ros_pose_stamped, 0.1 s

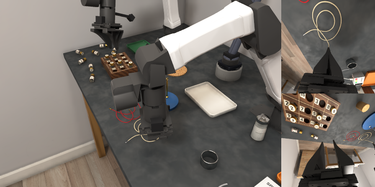R 398 -236 138, 25 25 -93, -54 84 8, 30. L 442 176 60, -3 1 -100, -93 38 3, 0. Camera 669 605 556, -32 -73 -60, -90 44 -6
right_pose: {position: {x: 0.3981, y: -0.2364, z: 0.1375}, orientation: {x: -0.268, y: 0.946, z: 0.087, w: 0.158}}
right_gripper: {position: 0.0300}
left_pose: {position: {x: 0.4421, y: 0.1760, z: 0.0596}, orientation: {x: 0.558, y: -0.830, z: -0.013, w: 0.007}}
left_gripper: {position: 0.0000}

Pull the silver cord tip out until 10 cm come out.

right_pose: {position: {x: 0.3989, y: -0.2163, z: 0.1423}, orientation: {x: -0.364, y: 0.900, z: 0.112, w: 0.211}}
left_pose: {position: {x: 0.4333, y: 0.1700, z: 0.0655}, orientation: {x: 0.430, y: -0.903, z: -0.013, w: -0.014}}
